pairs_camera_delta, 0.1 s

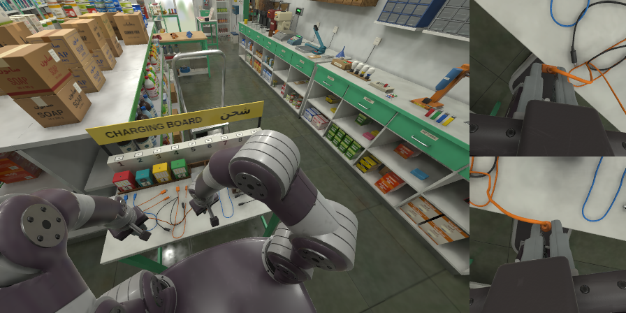R -120 216 648, -11 55 83, 77 -48 42, 11. L -358 275 592, -11 59 80, 64 -57 52, 16. Base. Camera 775, 0 -67 -74

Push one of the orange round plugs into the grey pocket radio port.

R: position x=-14 y=-31 z=+24 rotation rx=+4.0 ry=+1.8 rz=+5.3 grip=-10 | L: position x=-7 y=-13 z=+7 rotation rx=+0.8 ry=+0.0 rz=+0.7 grip=-16
